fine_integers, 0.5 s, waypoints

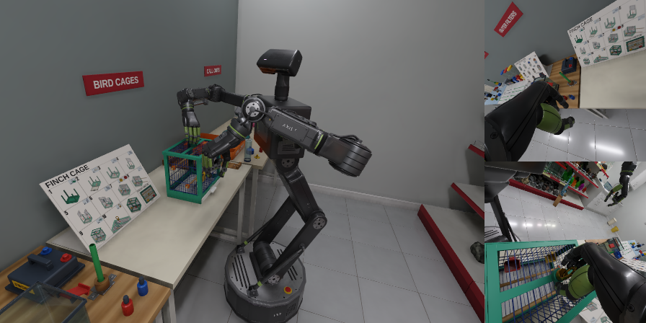R 418 -108 284, 5 -1 -100, -26 97 -3, 37, tips 15 21 124, 21 73 125, 4 73 125, -13 73 122, -27 76 109. L 376 411 353, -1 0 -100, -100 1 1, 10, tips 15 -29 125, 15 -64 126, 6 -43 74, -9 -40 66, -22 -39 60. Base. Camera 461 1068 691, -22 -88 -41, -97 22 5
41761,-10837,28372,-4015,30678,-298,3728,1521,2075,12410,2107,7290,12529,377,7314,12516,-1258,7350,12180,-2737,7565,10942,37580,41099,35299,22134,-22274,-94,1013,1536,-2873,12486,1543,-6441,12569,606,-4332,7425,-949,-3999,6594,-2163,-3896,5972,0,0,0

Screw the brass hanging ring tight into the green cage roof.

41756,-10839,28357,-4015,30685,-305,2075,1535,2687,12409,2104,6254,12533,379,6278,12519,-1258,6163,12182,-2747,6635,10944,37594,41088,35296,22133,-22278,-94,983,1491,-2793,12495,1531,-6413,12564,596,-4297,7379,-948,-3998,6602,-2150,-3897,5981,-6,1,1
